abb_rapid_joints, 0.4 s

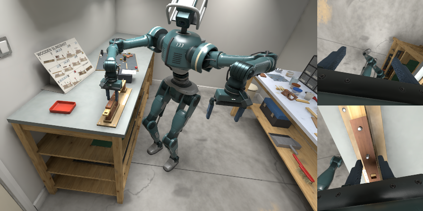R joints 84 14 -88 70 -95 88 14, 537 -45 105, 0 1 -100, 67 -74 0, 38. L joints 9 107 -4 93 -73 95 -133, 353 535 268, -1 0 -100, 71 -71 -1, 110. Torso joints 428. Base. Camera 950 720 690, -59 -55 -58, -73 68 10
T_ROB_R: MoveAbsJ [84.3,14.1,-88.5,70.5,-95.3,87.8,14.2], vmax, fine, tool0;
T_ROB_R: g_MoveTo 37.9;
T_ROB_L: MoveAbsJ [9.1,107.3,-3.8,93.2,-72.9,95.0,-133.1], vmax, fine, tool0;
T_ROB_L: g_MoveTo 110.0;
Set_torso [428.5];
Set_base [0.0,0.0,0.0];

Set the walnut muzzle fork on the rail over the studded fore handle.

T_ROB_R: MoveAbsJ [86.0,15.2,-87.6,72.3,-94.0,89.8,15.0], vmax, fine, tool0;
T_ROB_R: g_MoveTo 70.9;
Set_base [0.2,0.2,0.0];
